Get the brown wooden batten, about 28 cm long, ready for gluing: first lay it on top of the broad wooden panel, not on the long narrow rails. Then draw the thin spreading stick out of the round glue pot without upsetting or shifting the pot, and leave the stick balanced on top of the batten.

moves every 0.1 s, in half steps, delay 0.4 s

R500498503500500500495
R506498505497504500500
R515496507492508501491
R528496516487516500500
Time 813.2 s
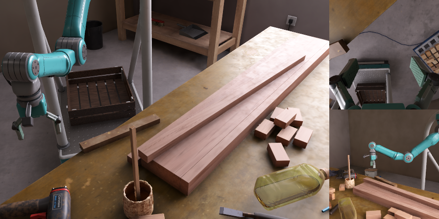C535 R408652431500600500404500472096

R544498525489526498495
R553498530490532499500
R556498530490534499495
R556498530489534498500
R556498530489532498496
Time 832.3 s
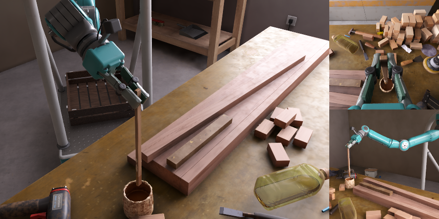C535 R492585386567554449442495419012

R581510547498480530500
R579514547498480530500
R576520550497480531500
R573524553497480531500
R570528553498480530500
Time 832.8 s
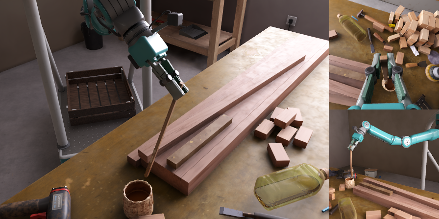C535 R517588397557572460465477409012

R568532556498480530500
R564534558496480529500
R560540560496480529500
R554540560498480530500
R553544561497480531500
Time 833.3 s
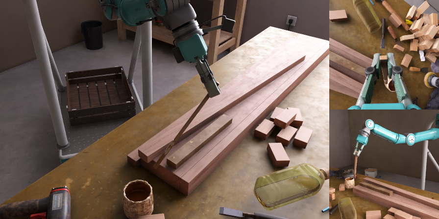C535 R537596411541585467491468406012

R547546562497480531500
R543548564498480530500
R539548562498480530500
R533552563497480531500
R529552565495480530500
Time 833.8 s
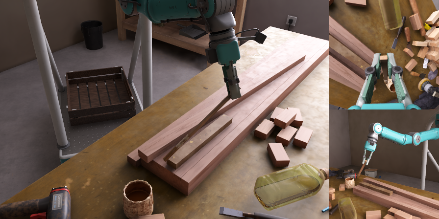C535 R551609427521593471519467408012

R523554565496480529500
R519554564498480530500
R514552563498480530500
R510556564497480531500
R504556562497480531500
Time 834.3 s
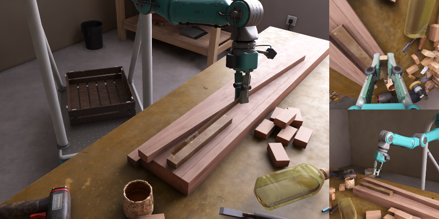C535 R560623443502595470543472414012

R500554561498480530500
R496552557496480529500
R491550556496480529500
R492536543497486521500
R492522528498492514500
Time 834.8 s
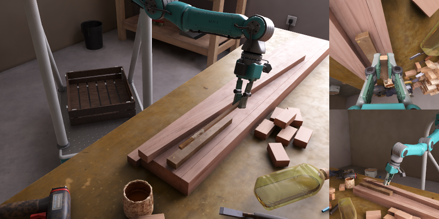C535 R563640461478591465567488427012

R494508513
R496502505500498503500
hold
hold
hold
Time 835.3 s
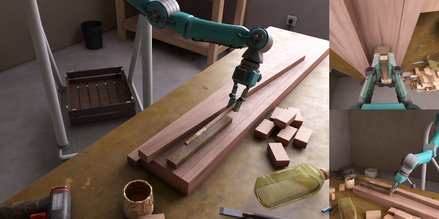C535 R562648469469587461575497433012

R497496503
R497500503
R496506505
R496512505
R496518505502498501500
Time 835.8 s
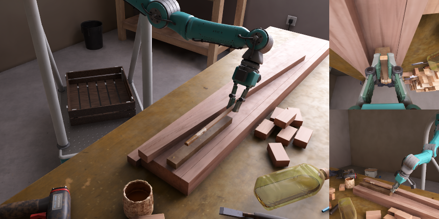C535 R562648469469587461575497434012

R495518503
R496512502
R499506502
R499498502
hold
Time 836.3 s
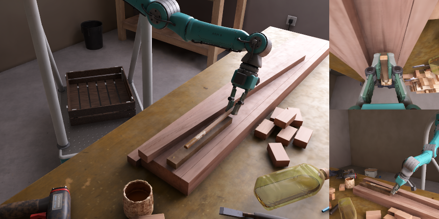C535 R561653469468587461575498434012

hold
hold
hold
hold
R496496502
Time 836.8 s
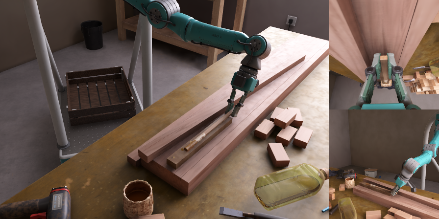C535 R561654469468587461575498434012

hold
hold
hold
R497496500500500500510
hold
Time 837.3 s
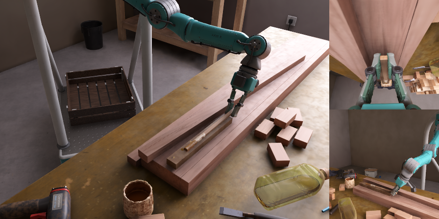C535 R561654469468587461575498434012

R497496503
hold
hold
hold
R497488503
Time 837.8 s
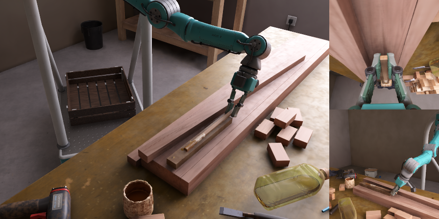C535 R561654469468587461575498434022

R500476506
R502456513500500500540
R504432520500500500540
R502416528500500500540
R500412534500500500540
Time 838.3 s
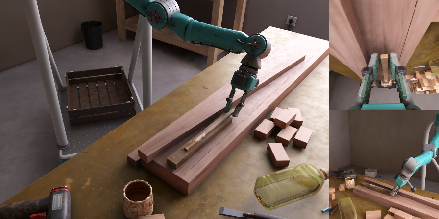C535 R561652470468587461575498434022

R497426531500502500540
R496450523500502500540
R498474514502500501529
R496488507
hold
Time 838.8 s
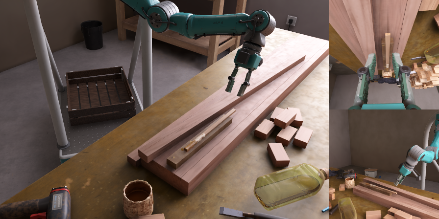C535 R562632477469587461575498434051

R497498500
hold
hold
hold
hold
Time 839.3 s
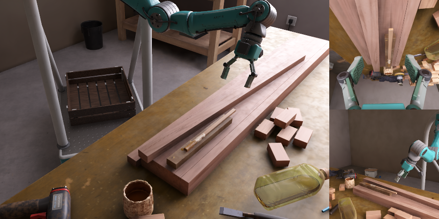C535 R562629478468587462575499434080

hold
hold
hold
hold
hold
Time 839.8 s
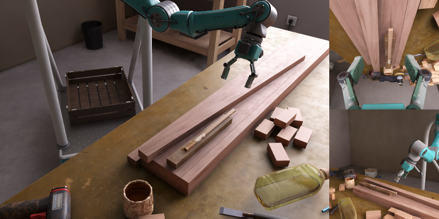C535 R562629478468587462575499434080

hold
hold
hold
hold
hold
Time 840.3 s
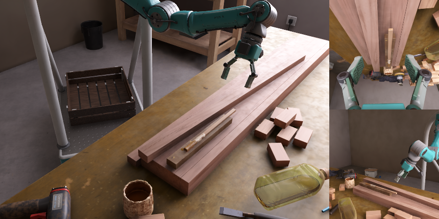C535 R562629478468587462575499434080

hold
hold
hold
hold
hold
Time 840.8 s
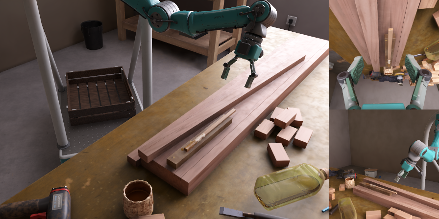C535 R562629478468587462575499434080

done
